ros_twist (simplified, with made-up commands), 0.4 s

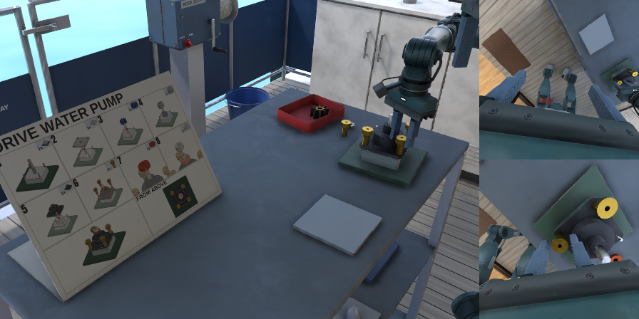R 386 -273 960, 1 0 -100, 39 -92 0, 38. L 472 89 1268, 0 0 -100, 0 -100 0, 110. Base. Camera 860 672 1510, -8 -85 -53, -100 9 1

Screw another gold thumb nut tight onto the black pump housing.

right_twist: {linear: {x: -0.001, y: -0.002, z: 0.000}, angular: {x: -0.03, y: 0.00, z: 2.25}}
right_gripper: {position: 0.038}
left_twist: {linear: {x: 0.000, y: 0.000, z: 0.000}, angular: {x: 0.00, y: 0.00, z: 0.00}}
left_gripper: {position: 0.110}
cmd_vel: {linear: {x: 0.000, y: 0.000}, angular: {z: 0.000}}
